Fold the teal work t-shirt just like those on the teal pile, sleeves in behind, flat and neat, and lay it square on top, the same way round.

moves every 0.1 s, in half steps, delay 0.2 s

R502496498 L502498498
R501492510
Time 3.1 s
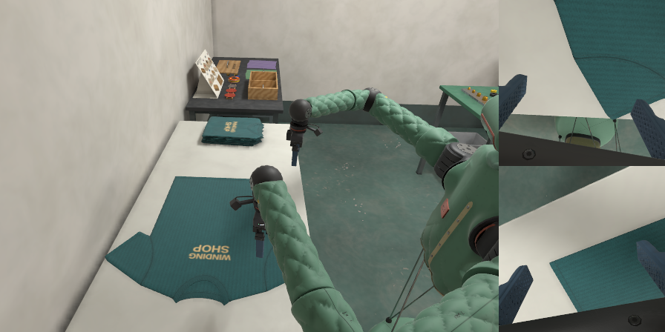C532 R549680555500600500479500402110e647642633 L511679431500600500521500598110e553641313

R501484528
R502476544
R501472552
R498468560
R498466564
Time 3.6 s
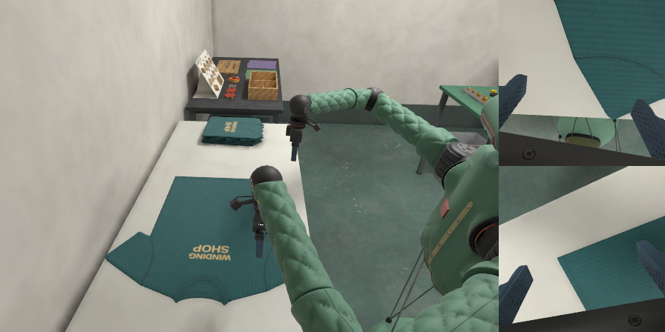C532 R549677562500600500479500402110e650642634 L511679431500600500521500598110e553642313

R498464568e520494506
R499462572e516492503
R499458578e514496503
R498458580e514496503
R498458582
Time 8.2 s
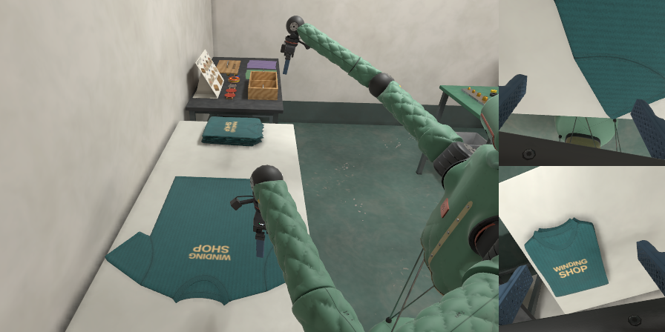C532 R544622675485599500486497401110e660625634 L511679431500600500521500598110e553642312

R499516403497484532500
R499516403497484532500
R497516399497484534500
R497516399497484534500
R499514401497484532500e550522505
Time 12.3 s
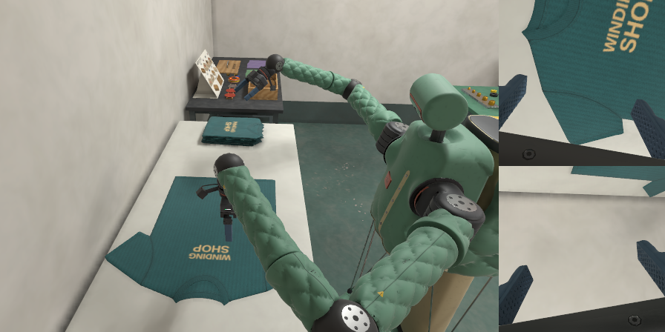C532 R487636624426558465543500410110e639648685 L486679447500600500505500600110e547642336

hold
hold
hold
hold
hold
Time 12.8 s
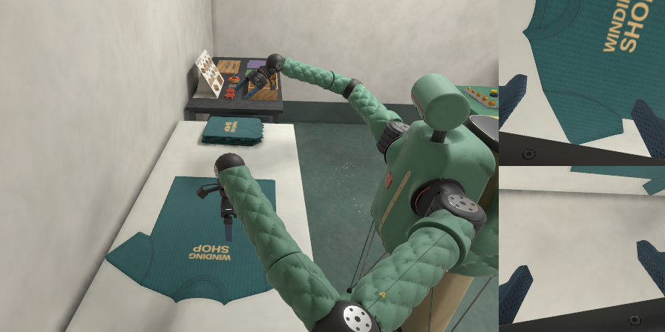C532 R487635624426557465543500410110e639648685 L486679446500600500505500600110e547642337

hold
hold
hold
R502494498 L502496498
R502486498e488488499 L502486498e493492507
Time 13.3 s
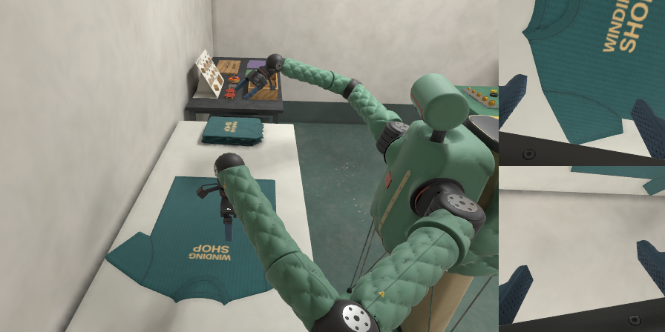C532 R487635624426557465543500410110e639648685 L486679446500600500505500600110e547642337

R502472496e490474499 L502472498e493478507
R504458496e488464499 L502460498e493468507
R504448496e484462499 L502452496e491466507
R502448498e484456499 L502450498e491462507
R500454498e488452499 L502452498e491458507
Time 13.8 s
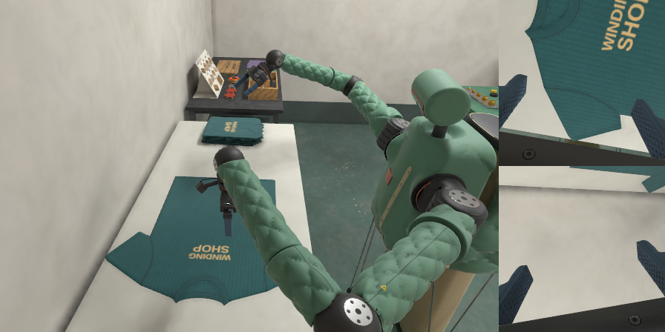C532 R487631624426557465543500410110e639644685 L486674447500600500505500600110e547637337

R502452498e488452499 L502454498e493458507
R502450498e488454499 L502452498e493458507
R502452496e488456499 L502454498e493460507
R502458496e488460499 L502460498e493466507
R502462496e488466499 L502464498e491470507
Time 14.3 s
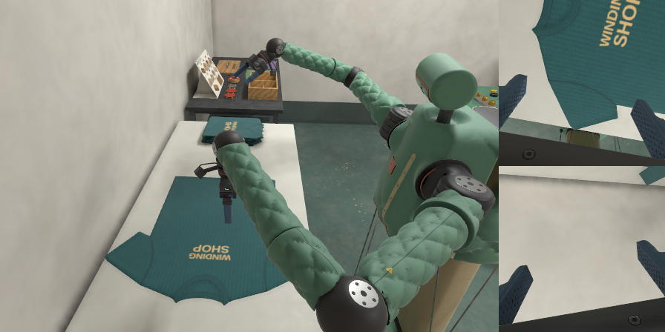C532 R487618624426557465543500410110e638632685 L486661447500600500505500600110e547625337

R502458498e488462499 L502460498e491466507
R502456498e490454499 L502454498e493460507
R504456498e490456499 L502458496e493462507
R504456496e488460499 L502460496e493466507
R502460496e486462499 L502462498e491468507
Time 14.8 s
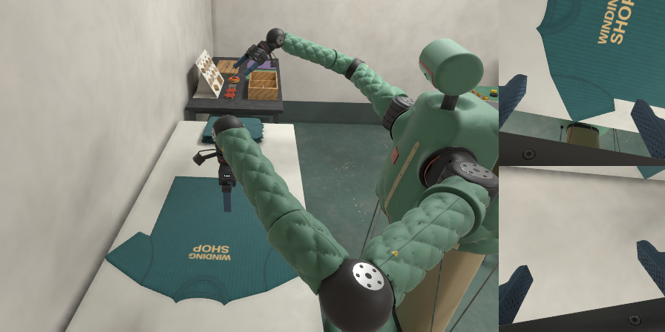C532 R487606624426557465543500410110e639621685 L486649447500600500505500600110e547615337

R502462496e488460499 L502464498e491466507
R502474498e492464499 L502474498e493470507
R502484498e492478499 L502486498
hold
hold
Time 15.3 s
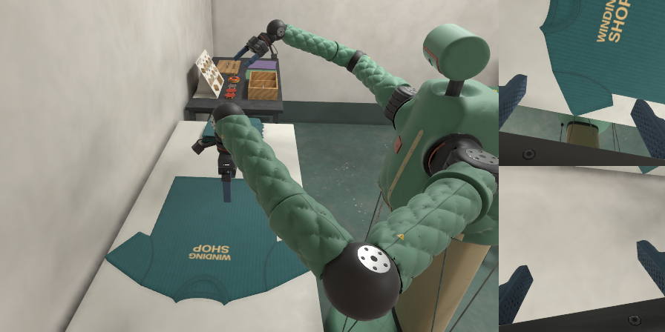C532 R487598624426557465543500410110e639611685 L486642447500600500505500600110e547605337

hold
hold
R495512489504496498460 L495506493500508500460
R488532483509490495460 L485518491500516500460
R478548476511486493460 L475528490500520500460
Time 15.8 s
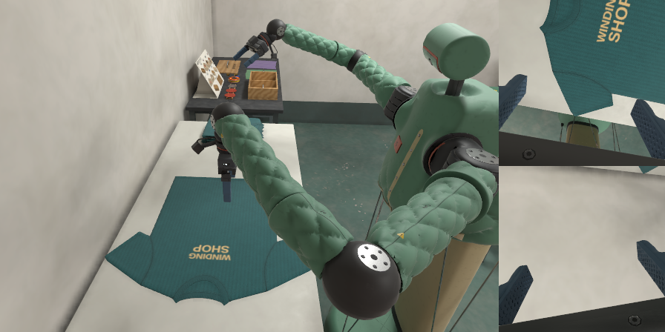C532 R487598624426557465543500410110e639611685 L486642447500600500505500600110e547604337

R474554473513486491464 L471530489500522500477
R472558473515484491500 L469534489500524500500
R473562471515482491500 L467536489502528502500
R471568469515482489500 L465538489502530502500
R467572467517480488500 L463542486500532500500
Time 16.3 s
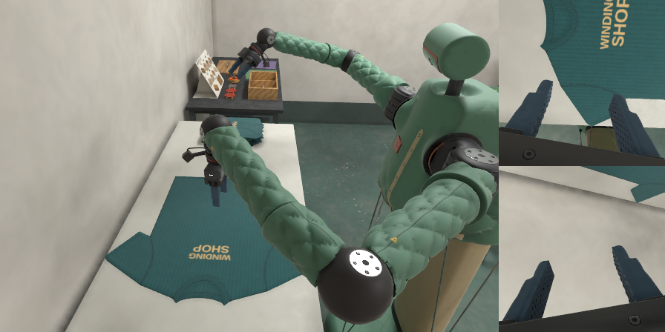C532 R480613618435567463555506417060e631610684 L478650444501600500525500597060e545608338

R465574469519480488500 L461544486500532500500
R463582466519478488500 L457548486500534502500e484520517
R463582464519478488500 L457548484500536502500
R463584464519478488500e410502469 L457548484500536500500
R463584464521476488500e407504465 L455550484500536500500
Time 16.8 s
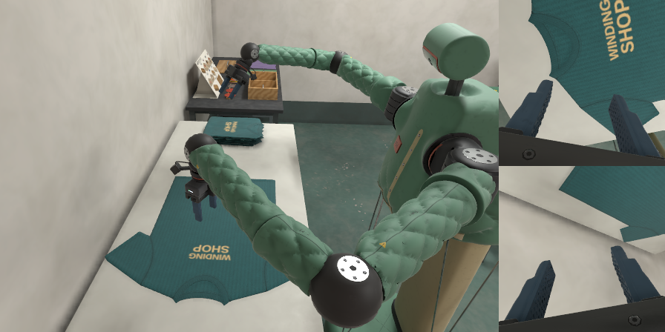C532 R470634611451579463571512430060e614611680 L467663442500600500553500585060e543614340

R461586464521476488500e405504461 L455550486500538502500
R461586466521478488500 L455550486500538502500
R461582466519478488500 L455550484500538502500
R463582466519478488500 L457548486500536500500
R463582466521478488500 L457546486500536500500
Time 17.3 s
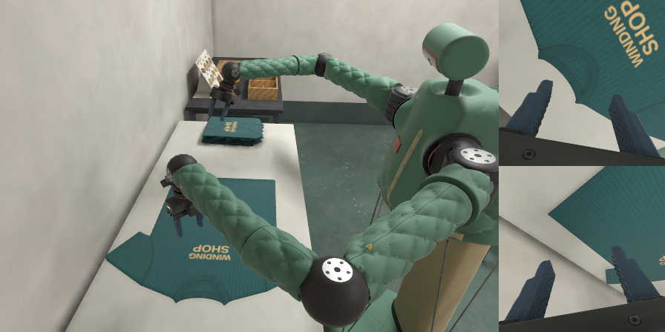C532 R459658602468590470585513450060e594612673 L454677438500600500579500561060e540620344

R463580468521478488500e403514439 L457548486500536502500
R463578468519478488500e409514437 L457548484502534502500
R465574469517478490500e412516435 L459544486502532502500
R467574471517480490500 L461544486500532500500
R468566475517482490500 L463538488500530502500
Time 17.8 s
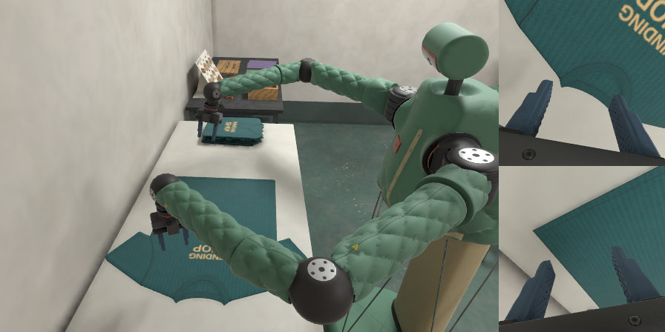C532 R448681594485597482595509471060e573615661 L442691435500600500595500532060e537625349

R470562475517482490500 L467536489500528502500e476520538
R472556477515484491500 L471534489500526502500e476518538
R474552479515484493500 L473532489500524500500e476520540
R478548482513486493500 L475528492500522500500e478522538
R481538484511488495500 L478520494500518502500
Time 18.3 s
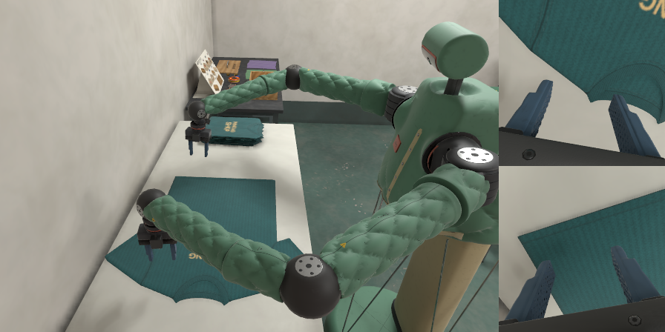C532 R440698588496600493599503487060e556619646 L432701432500600500600500508060e533629354

R491520491 L488510495500512502500
R498502496502498500500 L498500498
hold
hold
hold
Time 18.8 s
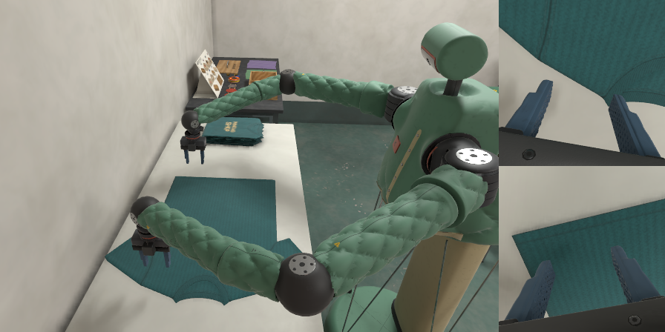C532 R435706585500600500600500495060e549622638 L428706431500600500600500495060e531632357

hold
R500500500
R500500502
hold
hold
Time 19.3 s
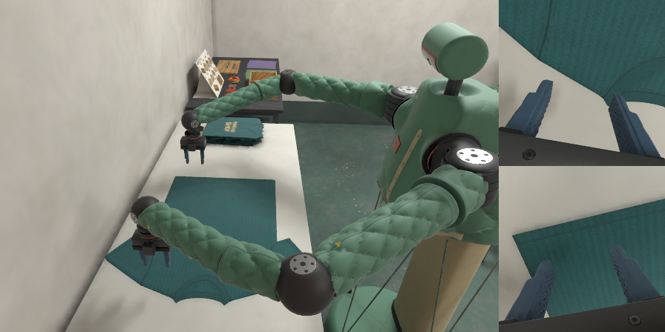C532 R435707585500600500600500495060e549623638 L428706431500600500600500495060e531632358

hold
hold
R502514498 L502514498
R500534498 L502534498
R500550498 L502552498
R498556498e477536468 L500560500
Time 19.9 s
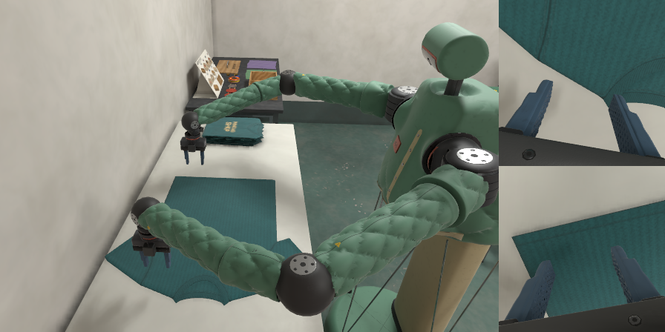C532 R435708585500600500600500495060e549623638 L428707431500600500600500495060e531632358

R498558500e477536466 L500562500e487534531
R500558500e477538466 L502560498
R500552500 L502552498
R500542500 L504544498
R500526498 L502528500
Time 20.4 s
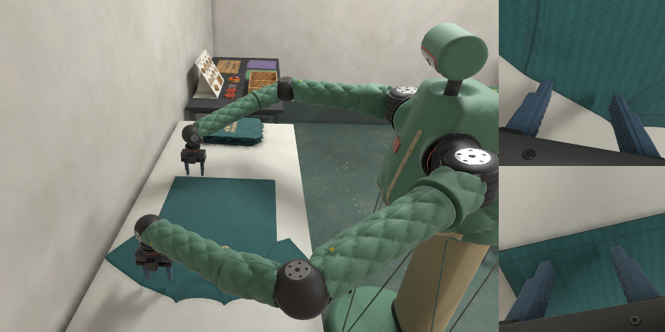C532 R434725585500600500600500495060e546630635 L427725431500600500600500495060e531639360

R502516498 L502516498
L502504500
R504498500
hold
hold
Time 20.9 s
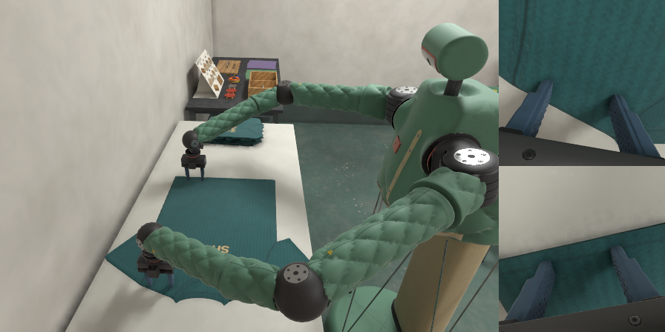C532 R434730585500600500600500495060e546634633 L428731431500600500600500495060e531643362

R502500500 L502500500
R502502500 L502502498
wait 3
R502502500500500500497 L502500500500500500497
hold
hold
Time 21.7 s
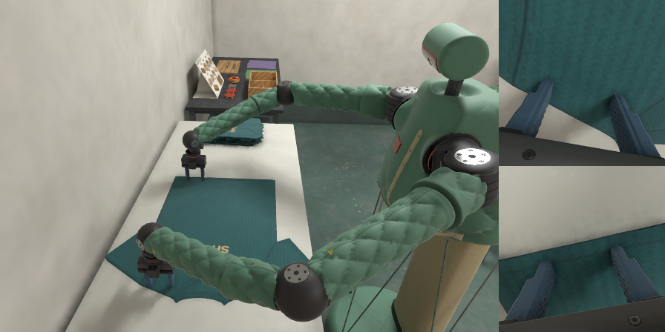C532 R434731585500600500600500495060e546634633 L428731431500600500600500495060e531643362

R502502500500500500497
L502500500500500500497
R504502500502500500497
L502500500500500500497
R502502500500500500497
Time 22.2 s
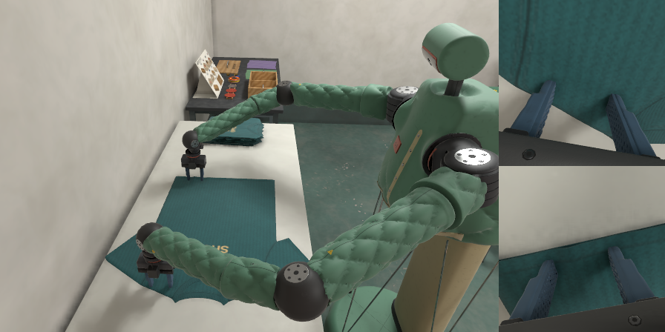C532 R434731585500600500600500495054e545634633 L428731431500600500600500495054e531643362

L502500500500500502497
R504502500500500500497
L502500498500500500497
R504502500500500500497
L502500500500500500497
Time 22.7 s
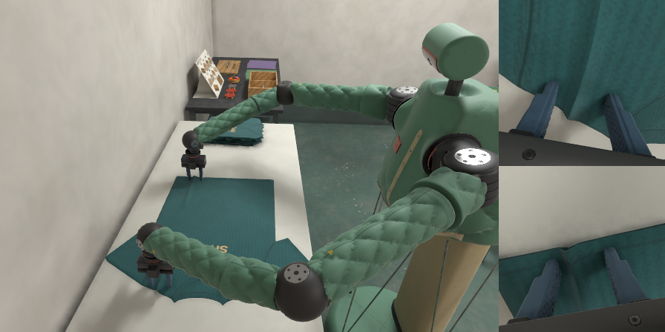C532 R434731585500600500600500495046e545634633 L427731431500600500600500495049e531643362

R502502500500500500497
L504500500500500500497
R504502500500500500497
L502500500500500500497
R504502500500500500497
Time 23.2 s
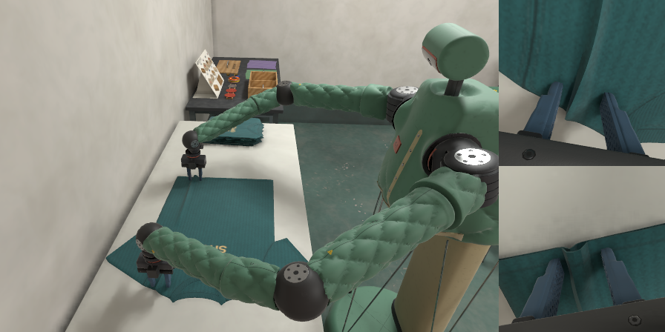C532 R434731585500600500600500495041e545634633 L427731431500600500600500495041e531643362

L502500498500500500497
R502502500500500500497
L504500500500500502497
R504502500500500500497 L504500500
L502500500500500500497
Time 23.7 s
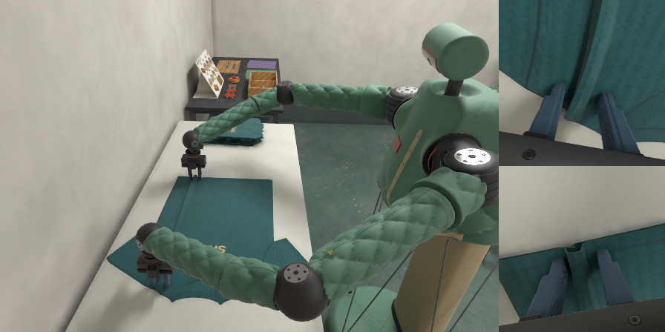C532 R434731585500600500600500495033e546635633 L427731431500600500600500495035e531644362

R504502500500500500497
L502500498500500500497
R502502500502500500497
L504500498500500500497
R504502500500500500497
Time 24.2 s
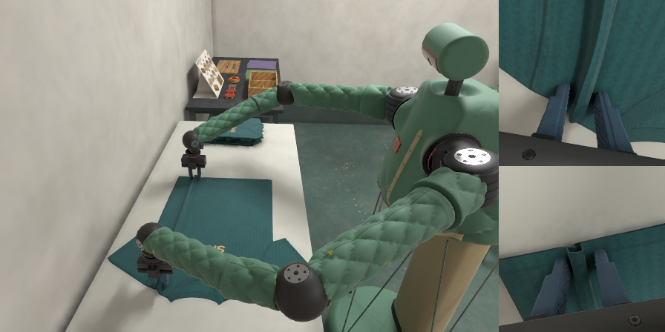C532 R434731585500600500600500495027e546635633 L427731431500600500600500495027e531644362

L502500500500500500497
R504502500500500500497
L502500500500500500497
R502502500500500500497
L504500500500500500497
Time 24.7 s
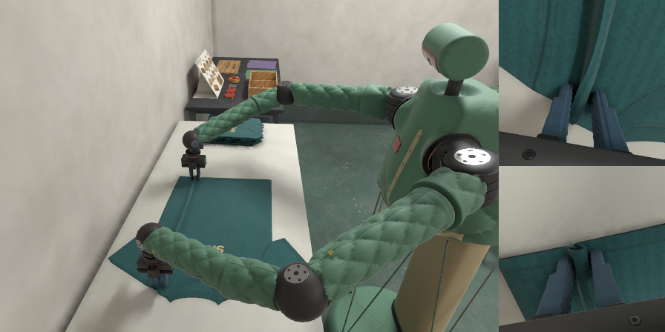C532 R434731585500600500600500495020e546634633 L427731431500600501600500495021e531644362

R504502500500500500497
L502500498498500500497
R504502500500500500497
L502500500500500500497
R502502500500500498497
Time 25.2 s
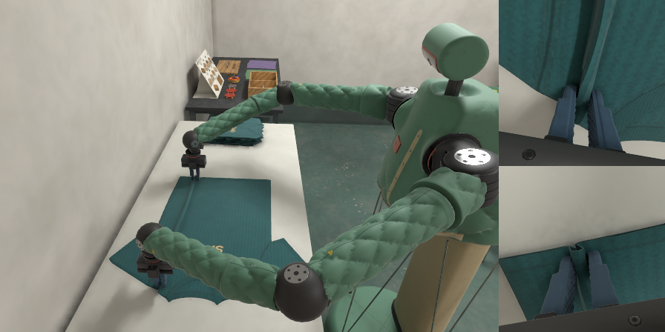C532 R434731585500600500600500495015e546635633 L427731431500600501600500495013e531644362

L504500498500500500497
R504502500500500500497
L502500500500498500497
R504502500500500500497 L502500500
hold
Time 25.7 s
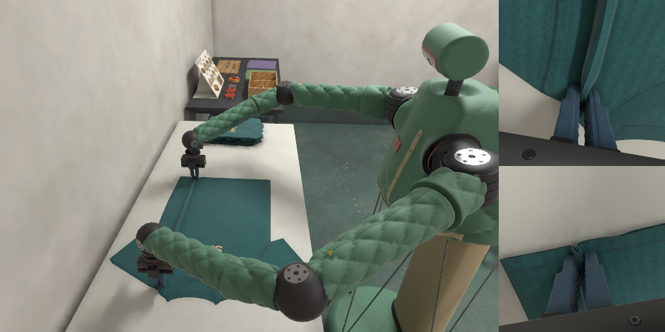C532 R434731585500600500600500495009e546635633 L427731431500600500600500495007e531644362

hold
hold
L504500498500502500507
hold
hold
hold
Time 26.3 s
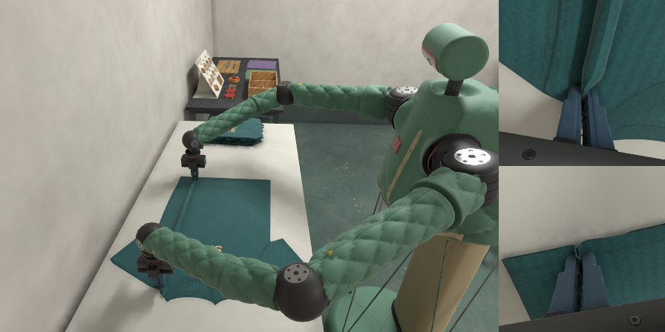C532 R434731585500600500600500495005e546635633 L427731431500600500600500495004e531644362

hold
R500486498502500502497 L500486498500498502492
R496472498 L496470498
R494458495500500502500e486490483 L492458495500500504500e489486515
R492450495500500504500e484486482 L493452493
R492446495e486486483 L493448493500500504500
R490444495500500504500 L491444493500500504500
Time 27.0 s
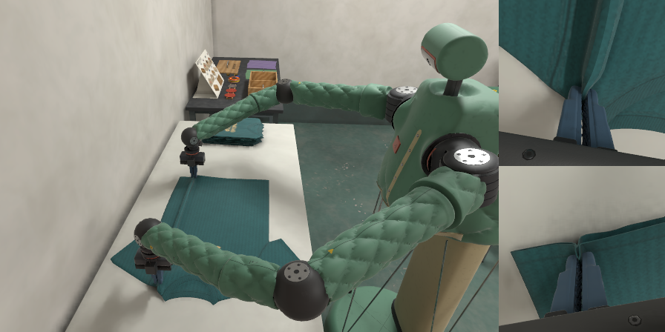C532 R432725585499600500600501495004e546632633 L426725430498600500600502495004e531641361

R488442495500500504500 L489440493500500504500
R488442495502500504500 L488442495500500504500
R487436493502500504500 L486438495499500506500
R487430493501500506500e482480480 L487432493501500506500e489478513
R487430493499500506500e484478480 L487430493502500504500e489474515
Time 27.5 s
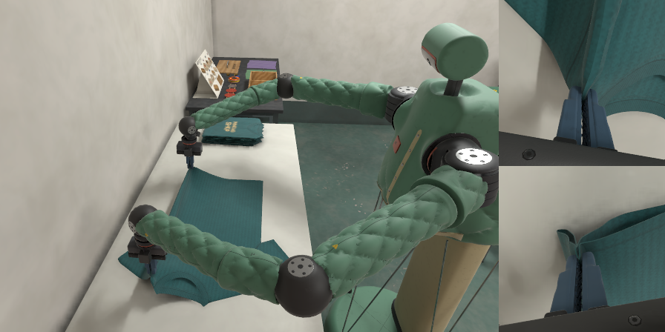C532 R429711583495600500600505495004e546626634 L423711429495600500600505495004e531635359

R486426495499500506500e484480480 L487426493499500506500
R486426495499500506500e482480478 L485426493499500506500
R485424493501500506500 L485424493499500506500
R485422493501500506500 L485422493499500506500
R485424493 L485424491499500506500
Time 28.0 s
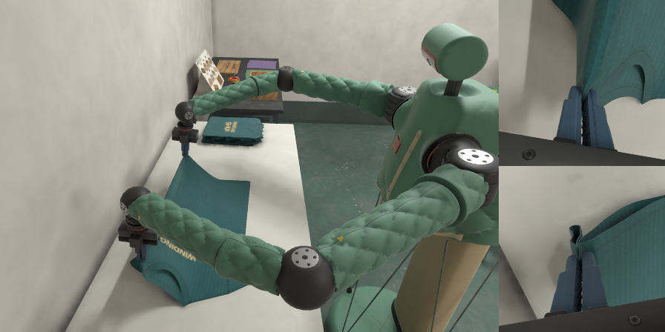C532 R424692582490599500599510495004e546618635 L418692427490599501599510495004e531626357

R483418492499500506500 L483418490501500506500
R485420491501500506500e483476472 L485420491501500506500
R484418495501500506500e481472470 L485418493499500506500e484470523
R484418495501500506500e479476468 L485418493499500506500e484468525
R482416494499500506500e479478468 L483416492499500506500e485470529
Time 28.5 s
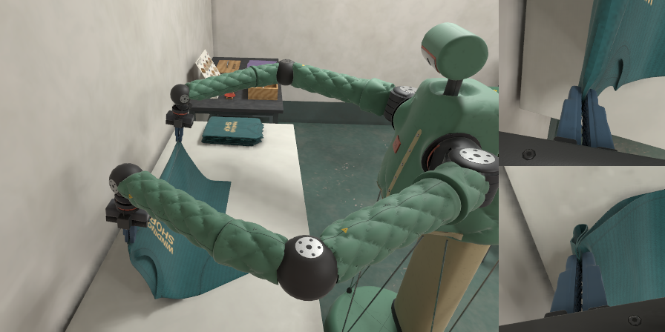C532 R420672580485599501599515495004e545609633 L413672425485599501599516495004e531619357

R485420493499500506500e479478466 L485420493499500506500e481476528
R485420493501500506500e479476466 L485418493499500506500e485476531
R485420493501500508500e477478464 L485418493501500506500e483476529
R483418492501500508500e477480462 L485418493501500508500e481476530
R484420495501500506500e476480460 L485422493e483476535
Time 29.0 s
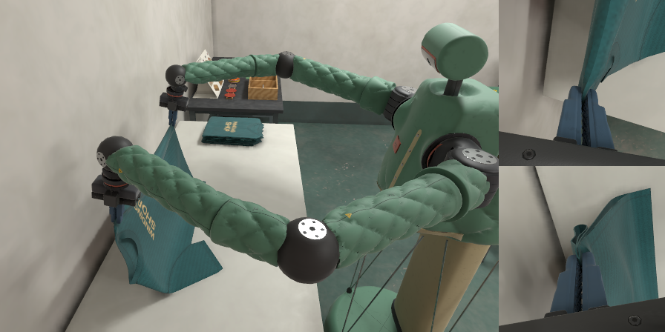C532 R415651578480598501598520495004e543600630 L408651423480598501598520495004e530609358

R486422495499500506500e474480459 L485422493499500506500
R484424495499500506500e476480458 L484424495499500506500
R485426493501500506500e478480456 L487424493499500508500
R487428493501500506500e476482456 L489428493499500506500
R488428495501500506500e476482456 L487426493499500506500
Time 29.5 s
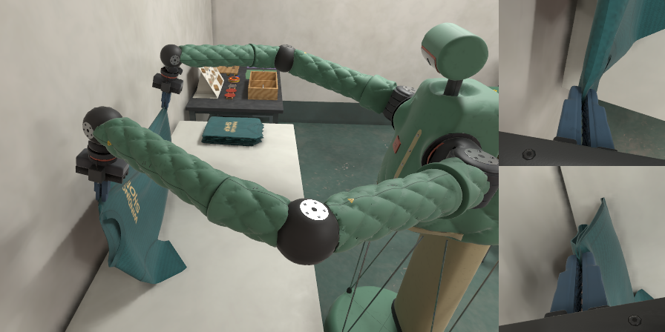C532 R410631576474597501597526495004e542592626 L403631421474597501597526495004e530600361

R488430495499500506500e474484453 L488432495499500506500
R488436495499500506500e474486453 L488434495499500506500
R488438495e476486452 L489438493500500504500
R490440495502500504500e475486449 L488438495500498504500
R492446495502500504500e474490451 L492444495499498506500
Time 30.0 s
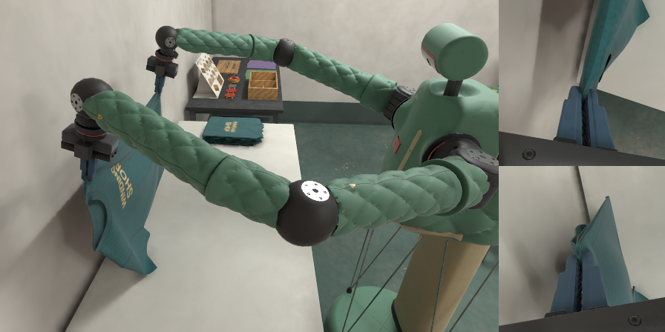C532 R405614575470595501595530495004e540584620 L399614419470595501595530495004e529592365

R492446497501500506500e476488454 L492448495499500506500
R492450497 L492450495
R494456495500500504500 L494456497502500504500
R494462497 L494462497
R498476500 L498476498
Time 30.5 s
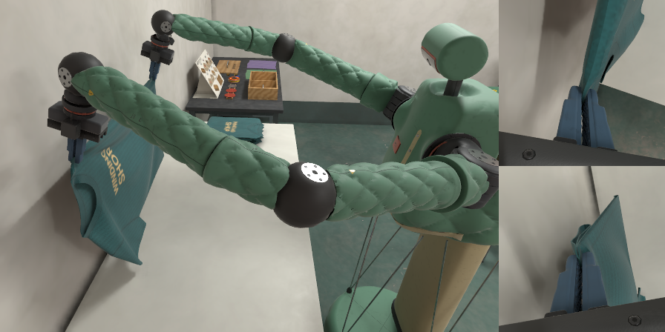C532 R403602573467594502594533496004e539578615 L396601418467594501594533495004e528586369

hold
hold
R504496500
hold
R506494501 L506494501
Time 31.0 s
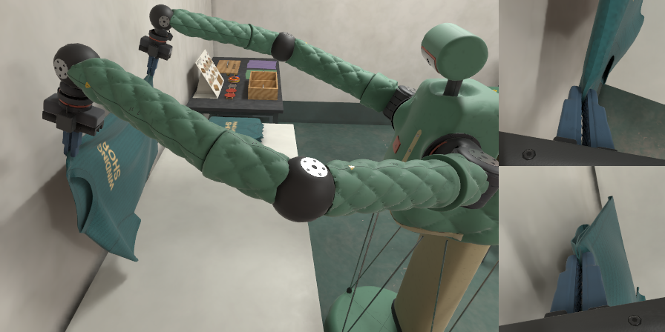C532 R401597573466594502594534495004e538576612 L395597418466594502594534496004e528584371

R508494503 L506492501
L506494501
hold
hold
hold
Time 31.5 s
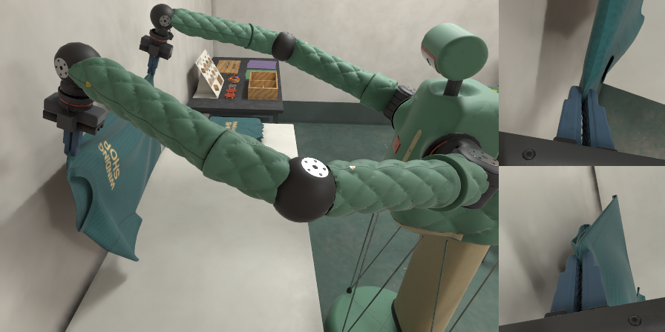C532 R402597573466594502594534496004e538576613 L396596418466594502594534496004e528584370

hold
R504496500
hold
hold
hold
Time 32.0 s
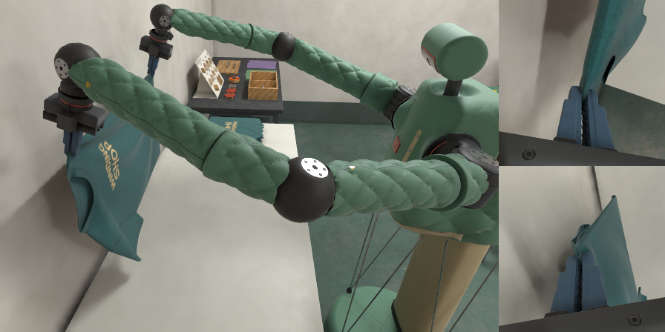C532 R402597573466594502594534496004e538576613 L396597418466594502594534496004e528584370

hold
hold
hold
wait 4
R548502499 L548500499
R593510497e534512565 L591508496e530520437
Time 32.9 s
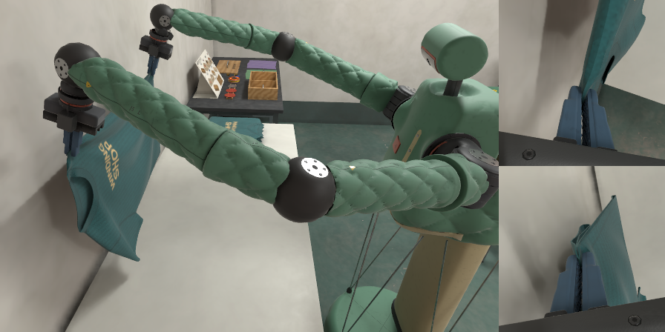C532 R402597573466594502594534495004e538576613 L396597418466594502594534496004e528584370

R615518499e545516579 L613518495e542526422
R615526497e540522568 L615526497e539530431
R603544498e535530559 L603546498e536538441
R593560497e531534553 L591562496e533542447
R587574498e533538551 L587574498e535544447
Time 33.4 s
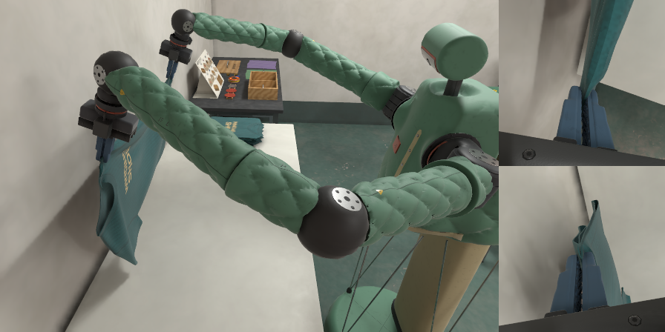C532 R423601572465594502594535495004e551578632 L416601417464593502593536496004e539588350

R585574498e532538547 L587574498e535542451
R587574498e530538543 L587572498e534540455
R587572498500500500500e528538539 L585572496
R583572498e527540535 L581572498
R579576497e525538530 L579578497
